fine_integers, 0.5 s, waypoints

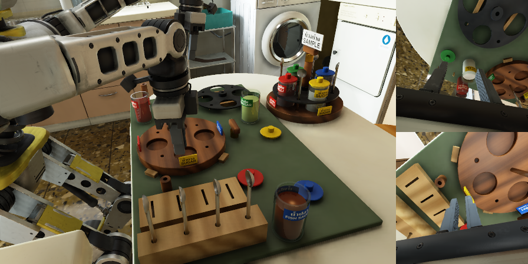R 423 -191 97, 2 0 -100, 14 99 1, 14. L 449 192 175, -18 -8 -98, 40 -92 0, 52. Base. Camera 464 -627 400, -1 85 -53, 100 -5 -8
42271,-19096,9718,2217,31170,76,1379,44935,19226,17486,30190,6329,-3046,5227,0,0,0

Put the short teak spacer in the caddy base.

39789,-21551,8788,14723,30611,2247,4579,53393,17758,9698,25731,13039,-5697,5227,-11,4,-2
